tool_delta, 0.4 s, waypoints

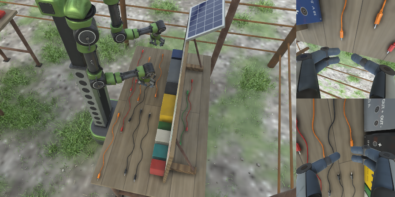R 11 1293 988, 31 95 10, 94 -28 -21, 24, tips 0 -21 129, 12 20 131, -12 20 131. L 98 1294 1447, 28 95 11, -95 25 21, 24, tips 0 21 129, 12 -20 130, -12 -20 130. Base. Camera 2248, 0 83 56, 100 0 0

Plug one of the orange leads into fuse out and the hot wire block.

R498498498500500500501t500500500i500500500m500500500 L502502497500500500500t500500500i500500500m500500500 B509511496
